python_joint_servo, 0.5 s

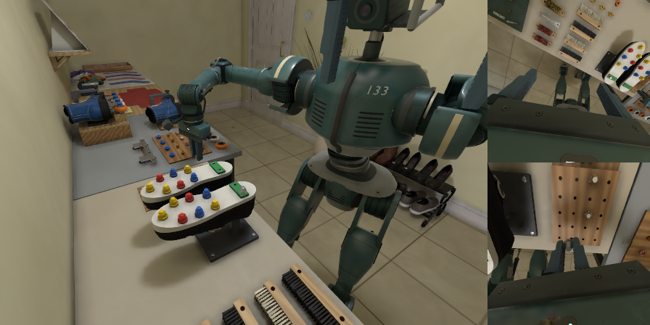R joints 78 94 -81 127 -91 87 31, 312 -393 125, 0 1 -100, 3 -100 -1, 16. L joints 148 14 -131 59 -34 105 -148, 470 152 481, 0 0 -100, 0 -100 0, 110. Torso joints 369. Base. Camera 728 203 527, -63 -58 -52, -68 74 1
right.servo_j([1.370, 1.643, -1.417, 2.213, -1.582, 1.517, 0.542])
right.gripper.move(0.016)
left.servo_j([2.587, 0.251, -2.283, 1.036, -0.589, 1.834, -2.592])
left.gripper.move(0.110)
torso.move(0.369)
base.move(0.000, 0.000, 0.000)

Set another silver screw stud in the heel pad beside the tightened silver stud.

right.servo_j([1.548, 1.461, -1.309, 2.227, -1.419, 1.759, 0.384])
right.gripper.move(0.000)
left.servo_j([2.586, 0.252, -2.281, 1.037, -0.591, 1.834, -2.591])
